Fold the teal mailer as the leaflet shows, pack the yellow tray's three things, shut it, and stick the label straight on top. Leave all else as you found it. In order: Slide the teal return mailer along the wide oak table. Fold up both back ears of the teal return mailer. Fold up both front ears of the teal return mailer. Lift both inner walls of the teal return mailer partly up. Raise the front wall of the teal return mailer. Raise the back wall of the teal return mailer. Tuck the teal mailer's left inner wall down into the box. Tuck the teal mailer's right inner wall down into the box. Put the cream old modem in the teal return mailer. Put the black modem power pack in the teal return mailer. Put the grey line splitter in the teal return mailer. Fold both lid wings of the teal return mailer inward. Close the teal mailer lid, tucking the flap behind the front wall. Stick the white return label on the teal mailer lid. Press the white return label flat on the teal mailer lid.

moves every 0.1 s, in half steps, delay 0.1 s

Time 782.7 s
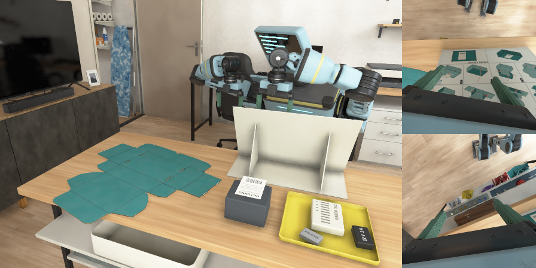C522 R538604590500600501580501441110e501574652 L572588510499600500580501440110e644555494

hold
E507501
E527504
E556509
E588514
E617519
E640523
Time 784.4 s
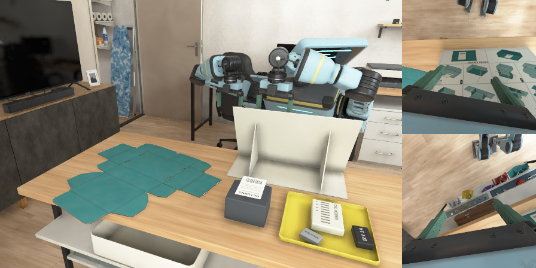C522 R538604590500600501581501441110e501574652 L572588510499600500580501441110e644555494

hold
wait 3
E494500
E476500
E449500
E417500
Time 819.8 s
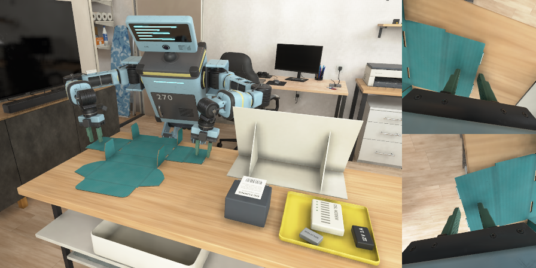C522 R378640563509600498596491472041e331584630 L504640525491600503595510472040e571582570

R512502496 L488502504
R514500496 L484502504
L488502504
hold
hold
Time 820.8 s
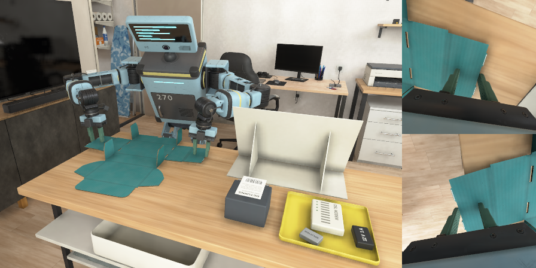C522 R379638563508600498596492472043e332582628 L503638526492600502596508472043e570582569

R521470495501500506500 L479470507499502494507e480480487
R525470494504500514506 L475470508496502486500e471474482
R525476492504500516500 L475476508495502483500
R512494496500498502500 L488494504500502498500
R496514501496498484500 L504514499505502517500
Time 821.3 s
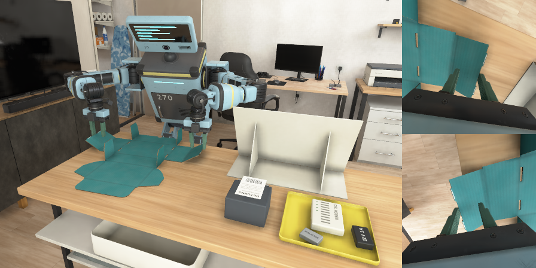C522 R382630562495600502596505471043e336578622 L499630527505600499596494472043e564576566

R488524504492500477500 L514526496506500523500
R486526504493500481500 L514526496505500519500
R484522504496500484500 L514520496504500516500
R484516504496500488510 L516516496504500514510
R488508504497500492500 L512510496
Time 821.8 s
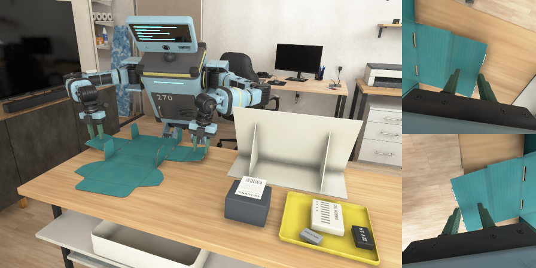C522 R379635563510599497595489472040e331582629 L503635526490599503595510472040e571580569

R496502503499500496492 L504504497500500502494
L500500500
hold
hold
hold
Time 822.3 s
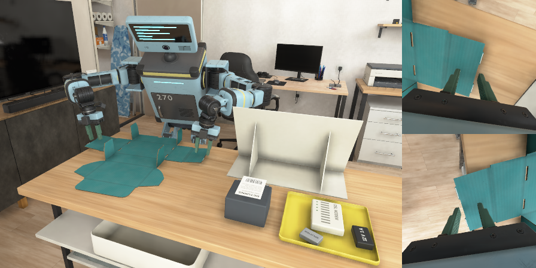C522 R378636563514599496595486472040e330583632 L504637526487599504595513472040e572581570

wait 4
R500510498499498494500 L498510500503500506500
R501518496497498490500 L494518503504500512500
R508516497 L488516504
R516504496 L484502504
R516488496501500504500 L484486504499500494500
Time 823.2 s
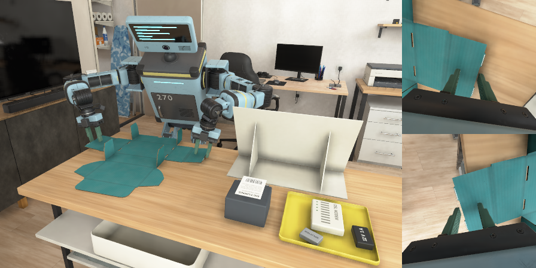C522 R379639563518598495594481473040e330585632 L503639526482598505594519472041e572583571

R516472496503500510500 L484470504497500490500
R521464495504500512500e516474469 L479464507496500488500
R525464494503500510500 L475464508497500490500
R531466491 L469466509499502496500
R537468490 L463468512e482480489
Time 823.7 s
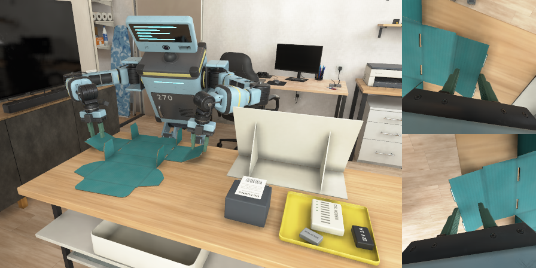C522 R381632562509600497595491472042e332580627 L500632527491600502596509473043e569579568

R541474490 L459474512
R539476488 L461476512
R541478488 L461480512
R541484488 L459488512
R541496488 L459498510
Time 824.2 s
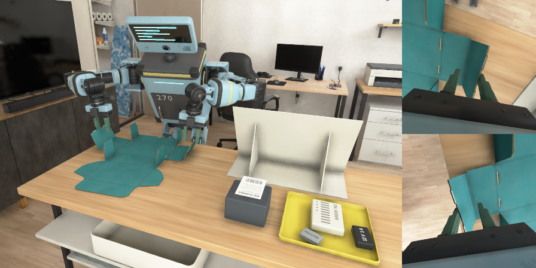C522 R390625559509600498596491472040e337578620 L491625530491600503596509472041e563576565

R541504488e522496474 L459504510
R539510490e519496479 L461510510
R537510490 L465510509
R525510492 L475510508
R512504496 L488504504500500500500
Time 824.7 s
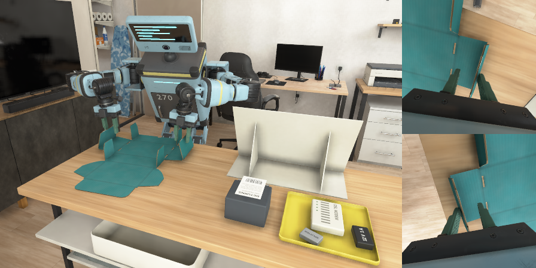C522 R401625556509600498596491472040e343577613 L480626533491600503596509472041e555576562

R492500503501500504500 L508500499499500496500
R475498508501500508490 L525498492497500490489
R463498510504500512500 L537498490496500488500
R461500510504500512469 L537500490496500488472
R471500508501500508500 L529500492
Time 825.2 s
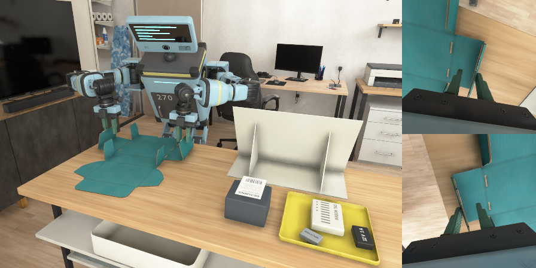C522 R397625557504600499596496472030e342576614 L484626532497600501596503472030e556575562

R481500507 L519500493
R490500503 L510500497
hold
L500500500
R500500500500500500492 L500500500500500498491
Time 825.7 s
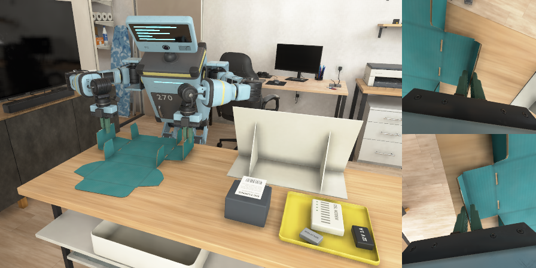C522 R393625559500600500596500472008e340576616 L489626530500600500596500472009e558575563

hold
L500500500500500500500
hold
hold
hold
R508494497500500500500 L492496501500500500500
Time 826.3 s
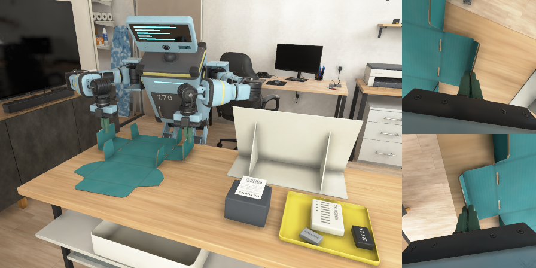C522 R392625559499600500596501472002e340576616 L489626530501600500596499472002e558575563

R512488496502500502500 L488488502500500498500
R517474495503500504500 L484476504499500496500
R521464495503500504500 L479464507497500494500
R527458494501500506500 L473458508497502492500
R533458491503500508500 L467456509497502492500e462468490
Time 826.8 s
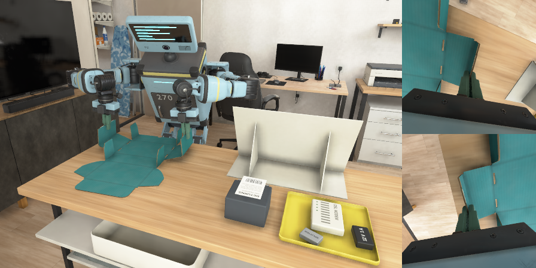C522 R395618558492600502596509472002e345572611 L486619531509600497596491472002e552571561

R539460488503500510500e542464467 L463462512499500492500e458464490
R541464488503500510500e544456469 L461466512497500490500e452462491
R541472490503500508500 L461474512497500490500e453460495
R537478490503502506500e541456479 L461478510499502494500e457468496
R533486491503502508500e540456482 L467484509497502494500e462474500
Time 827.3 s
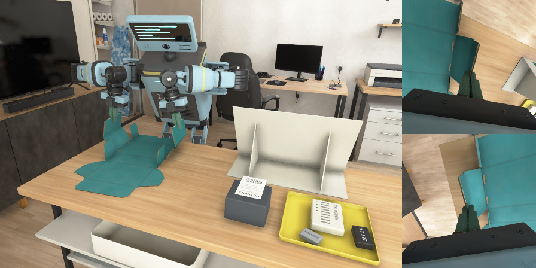C522 R404610555482598505595518473002e354564604 L478611533518598495594481473002e542562559

R525490492e530470487 L475490508497500496500e470476501
R502498498499500494500e493492507 L498500500501500506500e509484505
R475508506495500483500 L523508492505502517500e550502509
R455520513492500471500 L543522487508500529500e581524512
R448530516491502467500 L550530486509500535500e596542518
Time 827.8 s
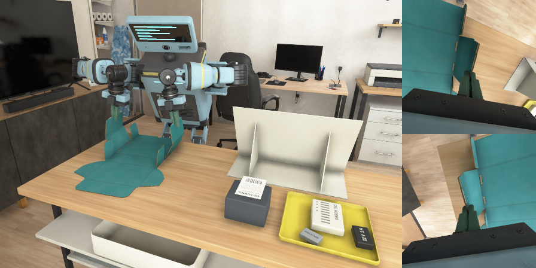C522 R402610556491600502596510473002e351560608 L479611533510599497596490472002e546559561

R453534513491502467500e423552562 L547534487509500535500e590550521
R461532510491500469500e461536534 L539532488509500533500e576550523
R475524506492500473500e455540547 L525524492508500527500
R484516504494500477524 L514516496507500521524
R492510503 L506510499
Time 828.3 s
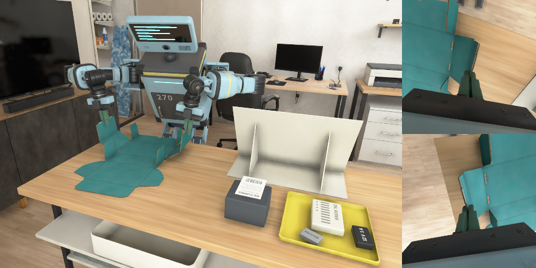C522 R393616558515599495595485473002e338569620 L488617530485599504595515472002e562569565

R500504500499500496500 L500504500503500504500
hold
hold
hold
R494476501 L504476499
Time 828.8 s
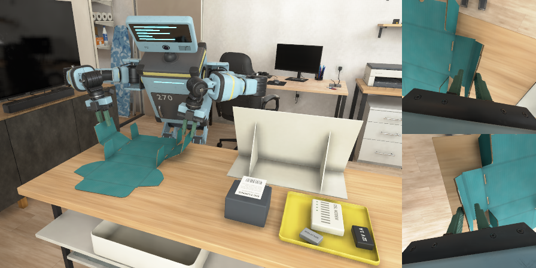C522 R393617558518598495594481473026e336571622 L488618530482598505594519473026e565570566

R490454503 L508452499
R490442503 L512442498
R495446507500496500511 L504446499500506500511
R513456516498472502500 L470466505494530503500
R535470527497444507518e512480488 L433486512490554503522e455490481
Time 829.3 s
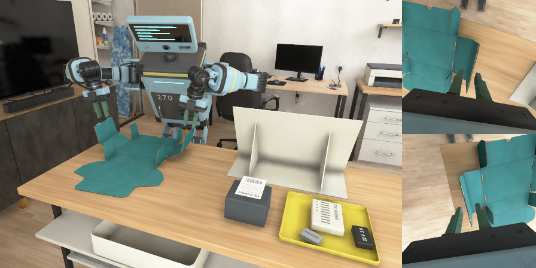C522 R392605560518598495595481476036e335567623 L489606530482598505593519469033e564567566

R545488532495432509500 L414498519488566504500e441494475
R548502533495430509511 L412498520486568504511e438496475
R546514533495430509500 L414502517486568504500e434500476
R546518533495430509511 L414510517486570504511e430504480
R546520533497430509500 L414536517487570506500e434518482
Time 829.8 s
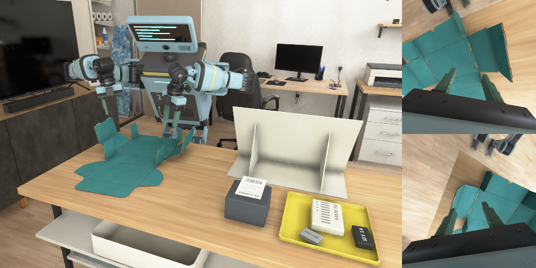C522 R404605569511599500589490543070e340565618 L465606535482598505551514415070e545565559

R548520533497430509511 L412564518487568506511
R548526533495430509500 L414584519487568506500
R545532531495430509511 L414590519487568506511
R545544532495430509500 L414590517487570506500
R543554530495436509500 L418584517486564504500e427540499
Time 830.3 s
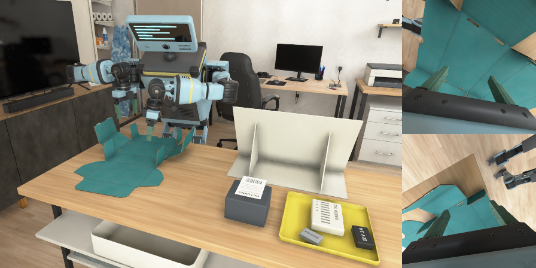C522 R417613578502600501545498589092e346568610 L441627541480598506489504401092e526577556

R527538518497460505500 L449550510490540503500e456522501
R511514506 L483516505e486506500
R502500500500498500500
R500500500 L502500500
hold
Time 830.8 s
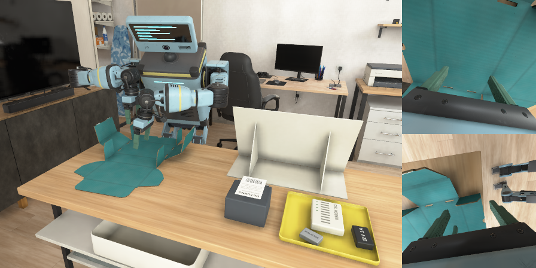C522 R420618580500600500527500596092e348571608 L435633542480598506472500404092e521580557

hold
L502500500
hold
L502500500
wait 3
R496538501e496516503 L493522497
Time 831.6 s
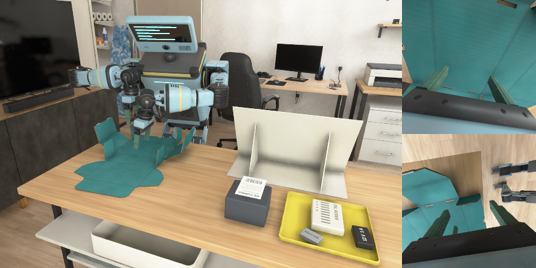C522 R420618580500600500528500596092e348571608 L435634542480598506472500404092e521580557

R494572501e491534505 L489544494
R493570497e496534503 L489550496
R495544491e496522503 L496536499
R496522484 L500532502
R493512479 L500538502
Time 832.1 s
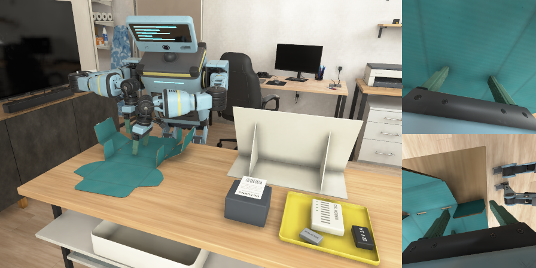C522 R419631579500600500528500596092e347577609 L433640541479598505472499404091e519583557

R493498479 L500540502
R496490484
R495482481
R492476475
R489472467
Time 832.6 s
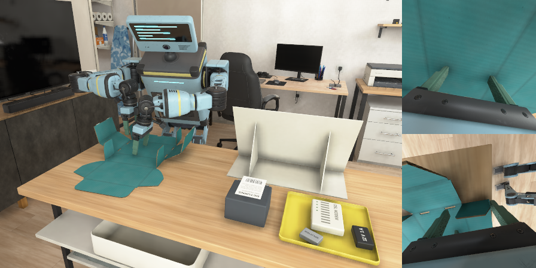C522 R418629576500600501528499596094e348576608 L433640541479598505472499404091e519583557

R488472459498502500490
R487476453
R485482452496500501481
R484490450
R484500450498500502490
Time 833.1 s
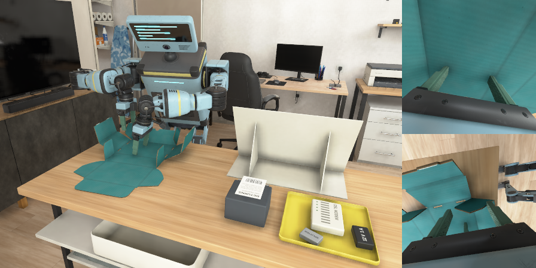C522 R416622569501600501528499596076e349573607 L433640541479598505472499404091e519583557

R485508452
R485514456e509498493
R486518464496500501500
R489520469
R493518481
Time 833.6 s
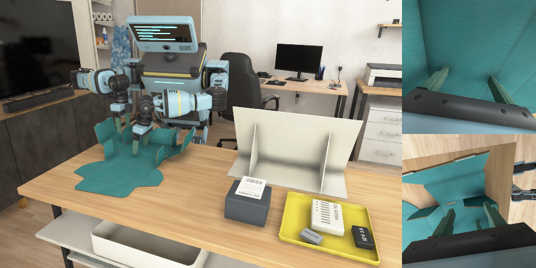C522 R413621558501600501528499596067e352573605 L433640541479598505472499404091e519584557

hold
hold
L495500509502502498488
L491460520502502498460
L496420537500500500462e504454497
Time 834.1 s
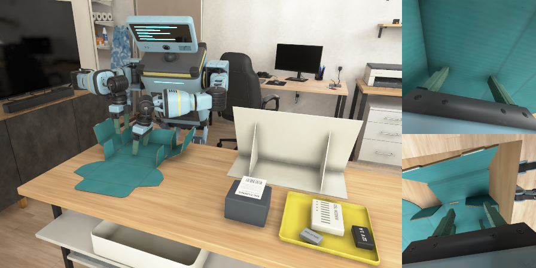C522 R413622556501600501528499596067e352573604 L433639542481598506472501404081e518582557

R498512498 L510404549498500500460e518444497
L518418564500500502473e530452499
L521444572
L520474566
L514502554502500498494
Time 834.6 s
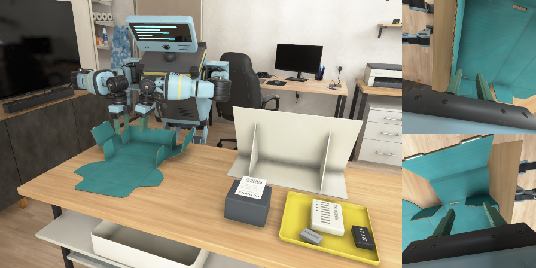C522 R413622556501600501528499596067e352573605 L436619558479598505472499404032e524572557

L509528533
L504548514500500500488
L500546502500500500500
L500532498
L500518498
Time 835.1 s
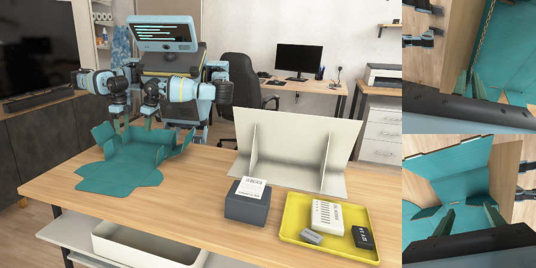C522 R413622556501600501528499596067e352573604 L438626564480598505472500404014e525576556

hold
hold
L498500498500500500486
hold
hold
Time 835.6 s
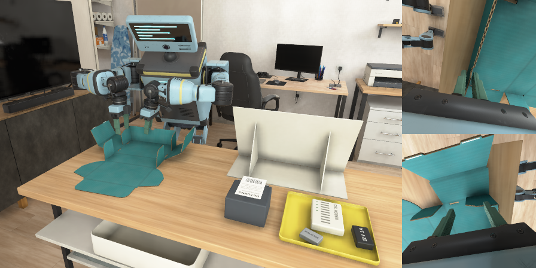C522 R413622556501600501528499596067e352573604 L438628564480598506472500404009e525577556

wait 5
L498502498
hold
hold
R498488498
R497470492498502502508
R490470463 L501502504
R484488434498500500515 L504502512
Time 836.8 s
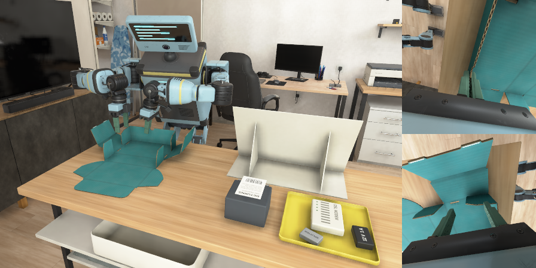C522 R412618554500600501528499596074e354571604 L438628564480598505472499404003e525577556

R479500418 L504502514
R479502416500500500509 L504504514
R479500414 L502508510
R482500420 L501512506
R488502449 L501514504
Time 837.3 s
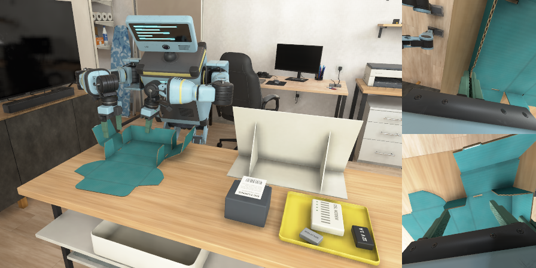C522 R407618535500600501528499596092e363571598 L438628566480598504472498404003e526577556

hold
R498500498
hold
R500500498
R497500492
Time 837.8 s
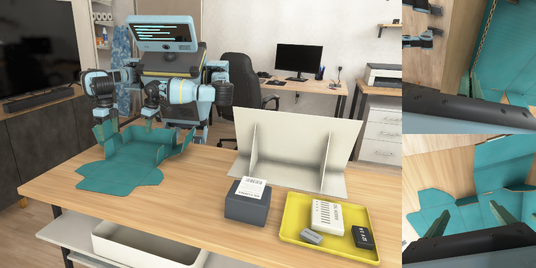C522 R405618529500600500528500596092e367571595 L438628566480598504472498404003e526577556

R494506489e506496497
R495538493e502510500 Le498502498
R498568498
R501568506
R502546510
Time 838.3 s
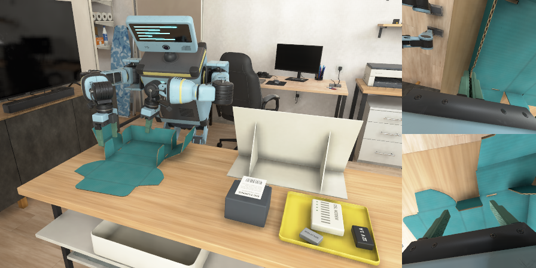C522 R405627528500600500528500596092e367576595 L438628566480598504472498404003e526576556

R504524516
R505510519
R505498517
R504492514
R506484515
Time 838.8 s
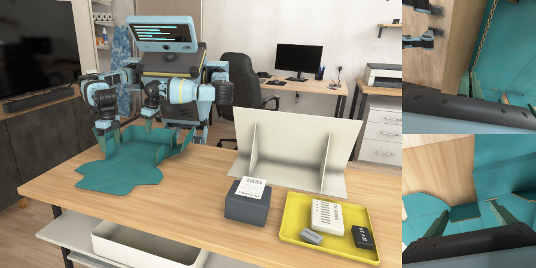C522 R406631531500600499529501596094e364577597 L438628567480598505472499404003e526577556

R507476521
R510472529
R511472535502498500494
R512476541e481484511
R513482547504500499485e480484513
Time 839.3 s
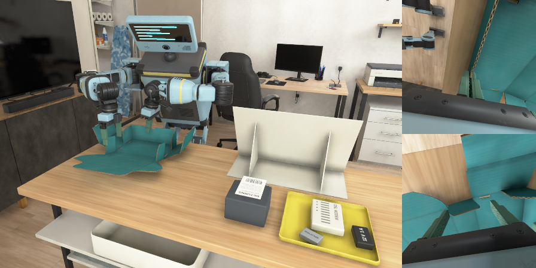C522 R407624536500600498528502596093e361574599 L438628567480598506471500404003e526577556

R513492547
R515500546506500499496
R514508549
R513516547
R510522541
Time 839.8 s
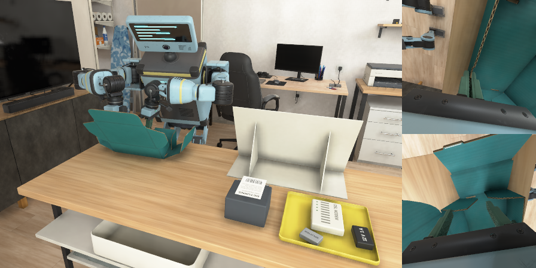C522 R411620548499600497528503596077e355572603 L438628567480598506471499404003e526577556

R509524531
R504526516506500497500
R501526504
hold
hold
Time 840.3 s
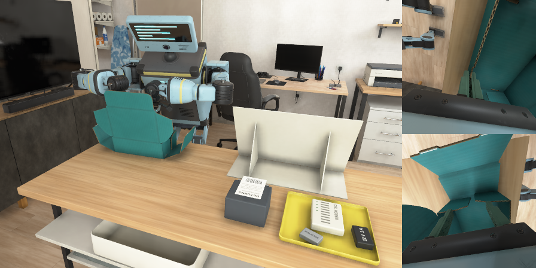C522 R413621554499600497528503596075e353573604 L438628567480598505471499404003e526577556

hold
R498524502508498499495
R499524504508498499488
R499524506
R498518502
R498518502
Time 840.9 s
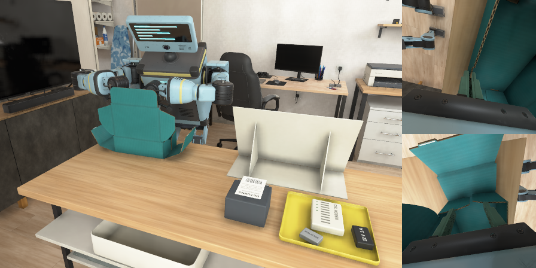C522 R413622555500600499528501596064e353573604 L438628567480598506471500404003e526577556

hold
hold
L500502498500500500500
hold
hold
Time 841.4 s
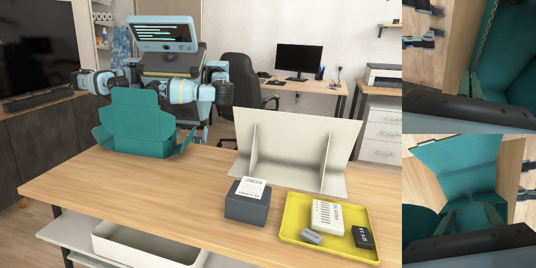C522 R413622555500600500528500596063e353574604 L438628567480598506470500404003e526577556

hold
L500500498500500500500
hold
hold
hold
L500500498500500500523
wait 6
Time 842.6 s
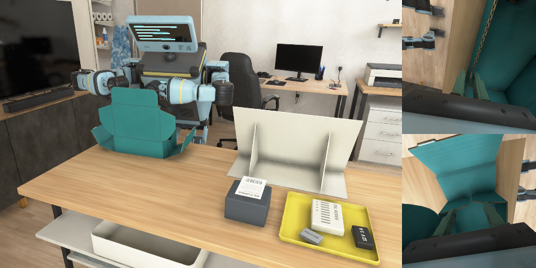C522 R413622555500600500528500596063e353573604 L438628567480598506470500405025e526577556

L498502500
L498498500500498500500
L500480498500496500500
L500460498
L500448498
L511448492501494496500
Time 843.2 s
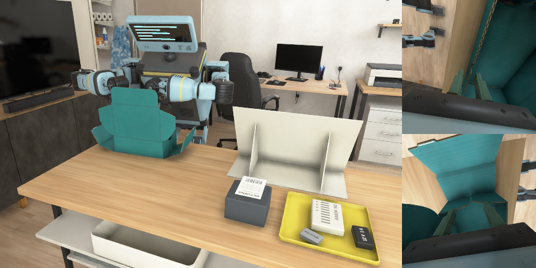C522 R413622555500600500528500596063e353573604 L438624567480598505472500404026e526575556

L547458464501472492500
L585468434502450486500e566470506
L604474423502442484500e576468511
L606474423502440484500e571472513
L606476423501440482500e565478516
